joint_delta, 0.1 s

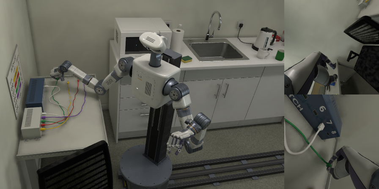R joints 11 33 61 81 -8 -69 -30, 269 -831 54, -39 -37 -84, 70 -71 0, 2, tips 15 34 123, 18 57 125, 7 44 65, -10 41 57, -21 41 52. L joints 6 32 56 134 70 -97 -43, 400 451 276, 58 22 -78, -73 56 -39, 15, tips 15 -26 124, 15 -69 125, 6 -44 74, -10 -41 66, -22 -39 59. Torso joints 659. Base. Camera 1280 930 1303, -63 -52 -57, -68 73 8

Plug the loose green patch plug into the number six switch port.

R467513520540612479401498t504521492i502478490m500501498r499501499l500500500 Lt500500500i500500500m500500500r500500500l501500500 B500500500
